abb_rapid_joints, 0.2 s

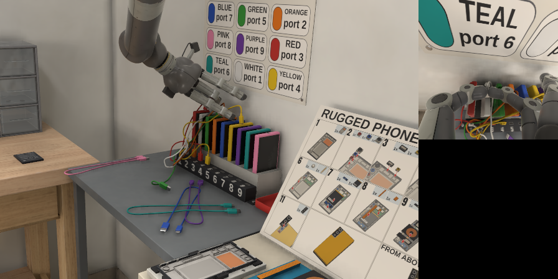R joints 40 78 60 93 60 -70 29, 837 -92 190, 71 -35 -61, -37 -92 10, 0, tips 0 -14 156, 30 111 167, 0 9 157, -30 108 171. Torso joints 918. Base. Camera -263 -810 473, 80 53 -29, 56 -83 4
MoveAbsJ [39.7,77.6,59.8,93.1,60.0,-70.0,28.5], vmax, fine, tool0;
g_MoveTo 0.0;
Set_thumb [0.0,-14.2,156.3];
Set_index [30.3,110.7,167.3];
Set_middle [0.0,8.8,157.3];
Set_ring [-30.3,107.5,170.6];
Set_torso [918.1];
Set_base [0.0,0.0,0.0];

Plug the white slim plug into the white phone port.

MoveAbsJ [39.5,78.4,59.2,92.6,59.5,-69.7,28.6], vmax, fine, tool0;
Set_thumb [0.0,-12.7,156.3];
Set_index [30.3,102.8,172.3];
Set_middle [0.0,7.4,157.4];
Set_ring [-30.3,108.7,169.6];
